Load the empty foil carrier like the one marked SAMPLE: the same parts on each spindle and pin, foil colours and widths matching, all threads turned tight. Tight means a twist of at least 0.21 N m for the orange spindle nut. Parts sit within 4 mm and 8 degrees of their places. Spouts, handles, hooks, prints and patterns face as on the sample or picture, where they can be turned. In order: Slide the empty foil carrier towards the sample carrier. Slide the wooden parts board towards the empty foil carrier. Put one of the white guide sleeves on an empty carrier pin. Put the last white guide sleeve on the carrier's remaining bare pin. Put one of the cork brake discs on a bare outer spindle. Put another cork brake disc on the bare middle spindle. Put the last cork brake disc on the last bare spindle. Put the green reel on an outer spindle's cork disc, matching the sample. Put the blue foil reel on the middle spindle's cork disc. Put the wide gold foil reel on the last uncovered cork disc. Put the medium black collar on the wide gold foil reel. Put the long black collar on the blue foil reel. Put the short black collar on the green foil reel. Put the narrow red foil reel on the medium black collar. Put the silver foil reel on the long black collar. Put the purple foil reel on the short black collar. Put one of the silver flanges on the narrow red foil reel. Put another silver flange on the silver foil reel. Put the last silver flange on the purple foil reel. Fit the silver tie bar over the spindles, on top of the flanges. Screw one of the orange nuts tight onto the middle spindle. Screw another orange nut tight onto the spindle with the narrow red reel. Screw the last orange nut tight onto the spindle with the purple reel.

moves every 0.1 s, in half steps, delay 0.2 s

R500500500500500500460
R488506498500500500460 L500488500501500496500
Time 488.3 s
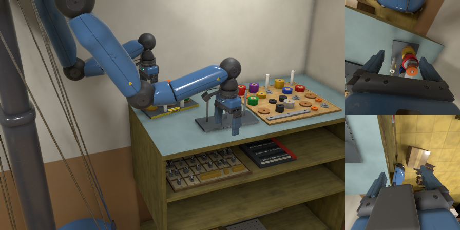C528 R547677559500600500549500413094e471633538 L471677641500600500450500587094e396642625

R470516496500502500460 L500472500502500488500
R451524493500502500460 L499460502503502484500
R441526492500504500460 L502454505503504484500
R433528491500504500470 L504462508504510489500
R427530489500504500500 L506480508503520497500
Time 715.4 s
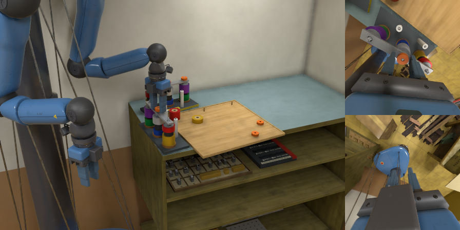C528 R437677479500600500453500412030e366628516 L483673591500600500588500453038e406631605

L500498500500382500500
L500500500500382500500
L500500500500382500500
L500500500500382500500
L500500500500382500500
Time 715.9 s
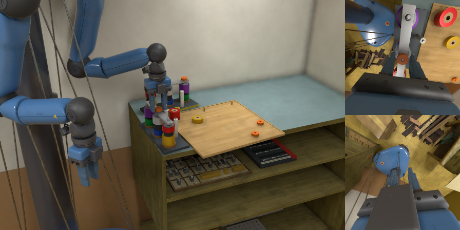C528 R437677479500600500453500412030e366628516 L483673591500600500581500558038e406631605

L500500500500382500500
L500500500500382500500
L500498500500382500500
L500498500500382500500
L500500500498382500500
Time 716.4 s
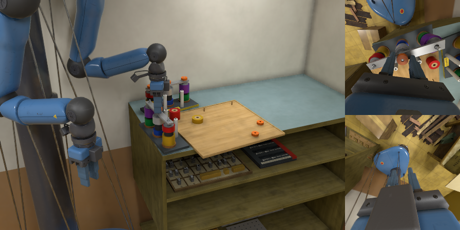C528 R437677479500600500453500412030e366628516 L483673591500600500483500599038e406631606

L498500500498382500500
L498500500500382500500
L500500500500382500500
L500500500500382500500
L500498500500382500500
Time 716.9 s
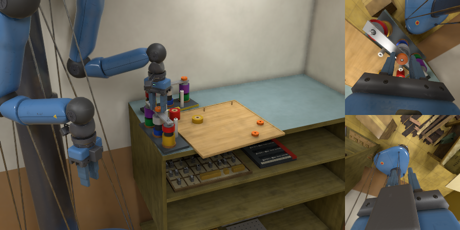C528 R437677479500600500453500412030e366628516 L483673591500600500404500528038e406631605

L500498500500382500500
L500500500500382500500
L500500500500382500500
L500500500500390500480
L500500500500430500500
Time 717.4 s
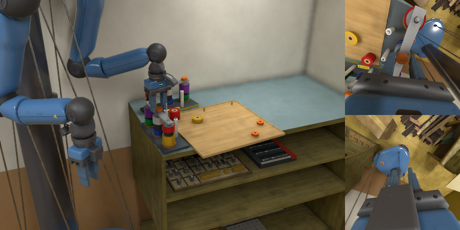C528 R437677479500600500453500412030e366628516 L483673591500600500433500426038e406631605

L500500500500472500500
hold
hold
hold
hold
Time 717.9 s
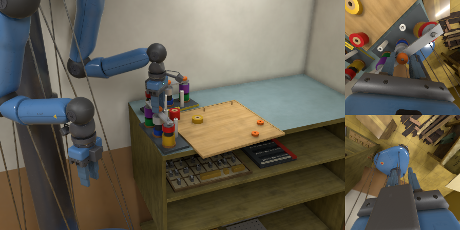C528 R437677479500600500453500412030e366628516 L483673591500600500460500409038e406631605

hold
hold
hold
L498500500500550500500
L498500500500598500500
L498500500500616500500
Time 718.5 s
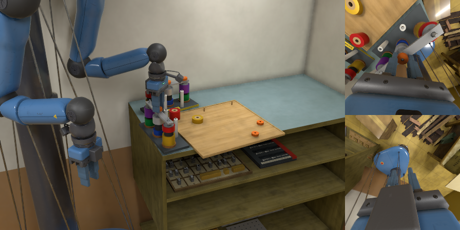C528 R437677479500600500453500412030e366628516 L483673591500600500455500411029e406631605

L498500500500620500500
L498500500500618500500
L498500500500618500500
L498500500500620500500
L498500500500620500500
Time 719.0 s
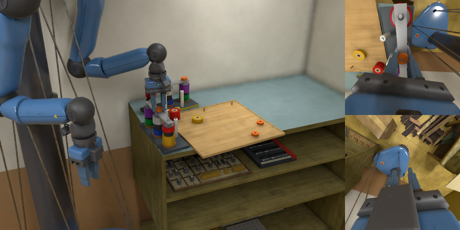C528 R437677479500600500453500412030e366628516 L483673591500600500400500498029e406631605

L496500499500618500500
L496500499500618500500
L496500499500620500500
L496500499500620500500
L496500499500620500500
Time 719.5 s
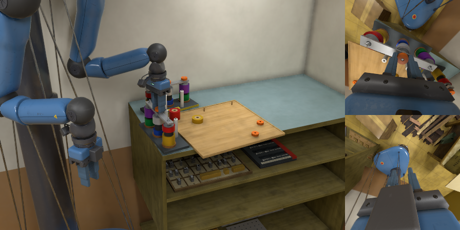C528 R437677479500600500453500412030e366628516 L483673591500600500454500589029e406631605

L496500499500620502500
L496500501500620502500
L496500501500618500500
L496500501500618500500
L496500501500620500500
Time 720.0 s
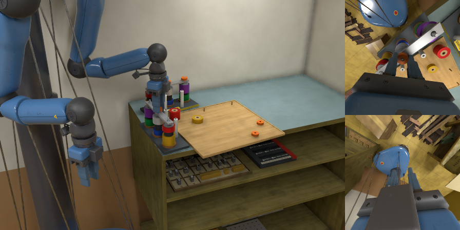C528 R437677479500600500453500412030e366628516 L483673591500600500560500580029e406631605

L496500501500620500500
L496500501502620500500
L498500502502618500500
L498500502500618500500
L498500502500618500500
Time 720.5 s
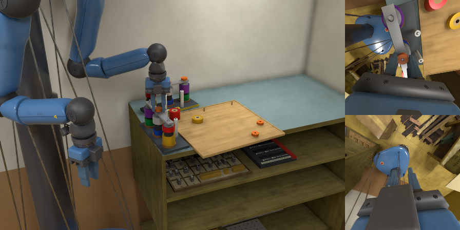C528 R437677479500600500453500412030e366628516 L483673591500600500598500481029e406631605

L498500502500618500500
L498500502500618500500
L498500502500610500510
L500498500500572500500
L500498500500528500500
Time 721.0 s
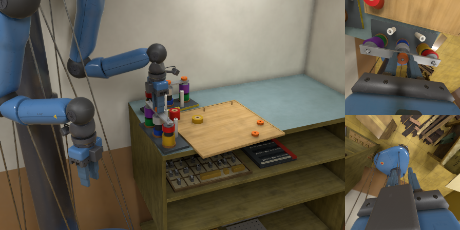C528 R437677479500600500453500412030e366628516 L483673591500600500527500404029e406631605

L500498500500506500500
hold
L500500500
hold
hold
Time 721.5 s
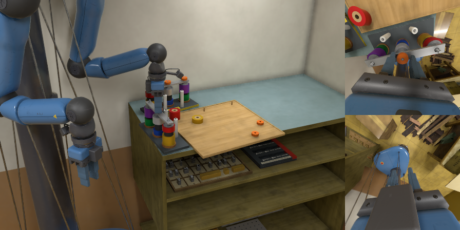C528 R437677479500600500453500412030e366628516 L483673591500600500505500400039e406631605

hold
L500500500500452500500
L500500500500402500500
L500500500500386500500
L500500500500384500500
L500500500500382500500
L500498500500384500500
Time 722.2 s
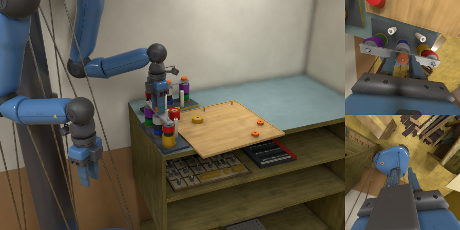C528 R437677479500600500453500412030e366628516 L483673591500600500567500426039e406631605

L500498500500384500500
L500500500500384500500
L500500500500384500500
L500500500500382500500
L500500500500382500500
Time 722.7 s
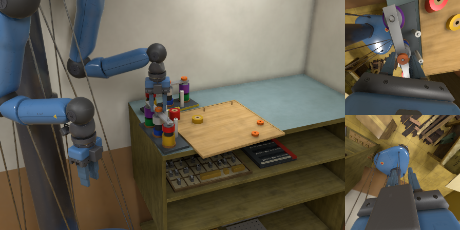C528 R437677479500600500453500412030e366628516 L483673591500600500597500526039e406631605

L500500500500384502500
L500500500500384502500
L500500500500382500500
L500500500500384500500
L500498500500384500500
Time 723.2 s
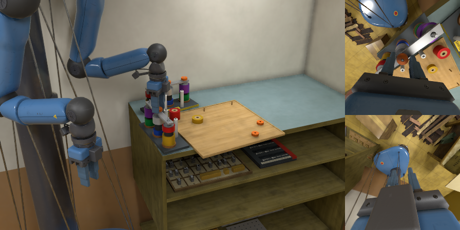C528 R437677479500600500453500412030e366628516 L483673591500600500520500598039e406631605

L500498500500384500500
L500500500500384500500
L500500500500384500500
L500500500500382500500
L500500500500382500500
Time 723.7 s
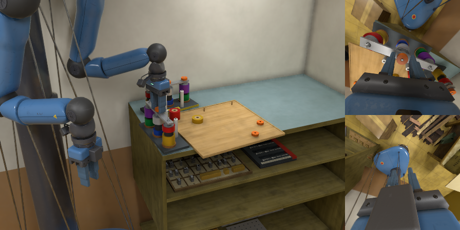C528 R437677479500600500453500412030e366628516 L483673591500600500422500562039e406631605

L498500500500384500500
L500500500500384500500
L500500500500382500500
L500500500500382500500
L500498500500392500479
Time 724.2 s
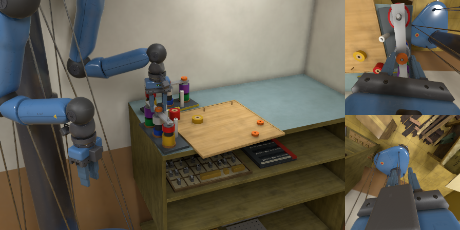C528 R437677479500600500453500412030e366628516 L483673591500600500409500458039e406631605

L500498500500432500500
L500500500500472500500
hold
hold
hold
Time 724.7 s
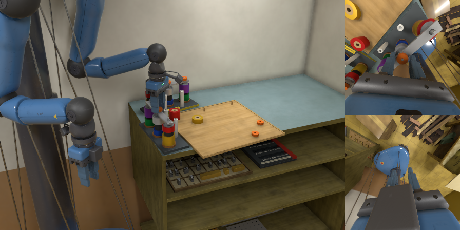C528 R437677479500600500453500412030e366628516 L483673591500600500453500411035e406631605

hold
hold
L500500500500550500500
L500500500500598500500
L500500500500616500500
L500500500500616500500
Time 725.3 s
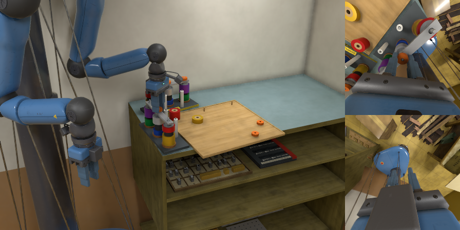C528 R437677479500600500453500412030e366628516 L483673591500600500432500426028e406631605

L498500500500618500500
L498500500500618500500
L498500500500618500500
L498500500500618500500
L498500500500618500500
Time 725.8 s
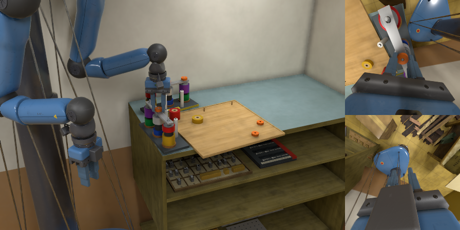C528 R437677479500600500453500412030e366628516 L483674591500600500404500527028e406631605

L496500499500616500500
L496500499498616500500
L496500499498618500500
L496500499500618500500
L496500499500618500500
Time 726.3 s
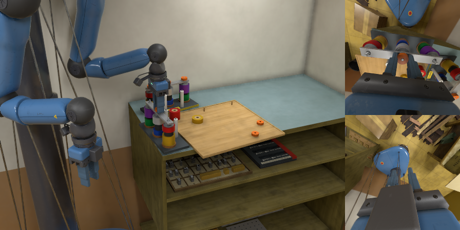C528 R437677479500600500453500412030e366628516 L483674591500600500481500598028e406631605

L496500501500618500500
L496500501500618500500
L498500502500618500500
L498500502502616500500
L498500502502618500500
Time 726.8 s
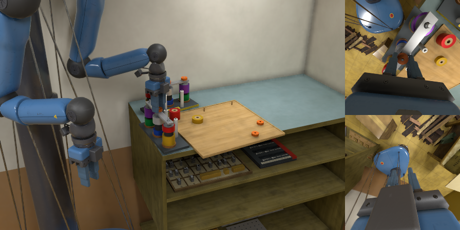C528 R437677479500600500453500412030e366628516 L483674591500600499580500560028e406631605

L498500502500618500500
L498498502500616500500
L498498502500610500500
L498498502500572500500
L500498502500530500500
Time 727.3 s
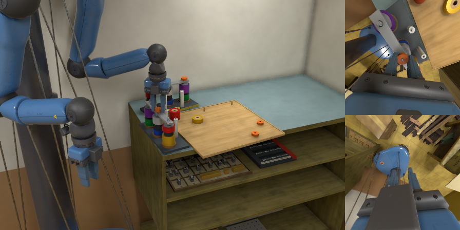C528 R437677479500600500453500412030e366628516 L483674591500600499590500457028e406631605

hold
hold
hold
L498498502500514500500
L498498502500528500500
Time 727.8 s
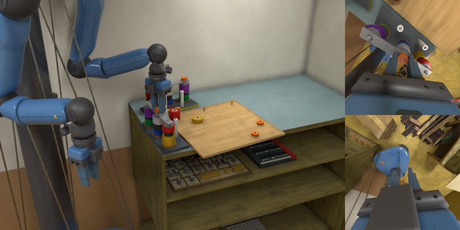C528 R437677479500600500453500412030e366628516 L483674591500600499578500438028e406631605

L498498502500532500500
L498498502500534500500
L498498500500534500500
L498500500500496500500
L498500500500484500500
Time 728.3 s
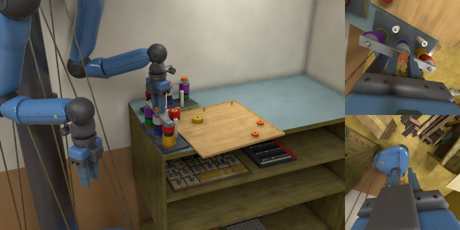C528 R437677479500600500453500412030e366628516 L483674591500600499561500421028e406631605

L500500502
hold
hold
L500498502500524500500
L500498502500552500500
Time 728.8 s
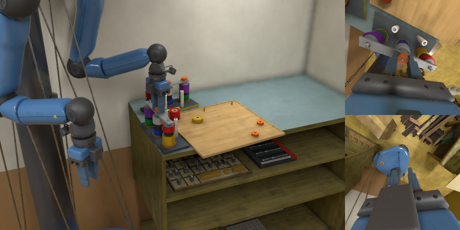C528 R437677479500600500453500412030e366628516 L483674591500600499564500423028e406631605

L498498502500562500500
L496498499500560500511
L496500501500546500500
L498500502500530500500
L498500502500516500500
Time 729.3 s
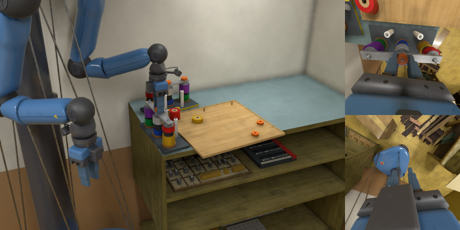C528 R437677479500600500453500412030e366628516 L483674591499600500525500403029e406631605

hold
hold
hold
hold
hold
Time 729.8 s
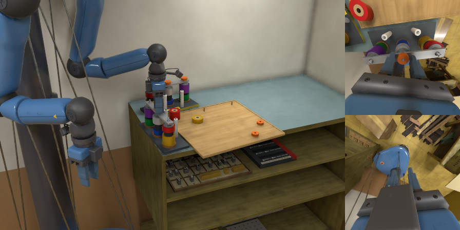C528 R437677479500600500453500412030e366628516 L483674591500600500515500401040e406631605

hold
L508484503500498500500
L519468507498496498500
L544464517499486492500
L571466526500476490500
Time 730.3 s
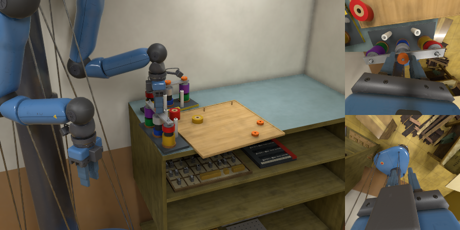C528 R436677479500600500453500412030e366628516 L484671592500600499516499401040e408632604

L588470531498468489500
L597476537498462489500
L601484539499458492500
L601492537499456494500
L599500537496454497500
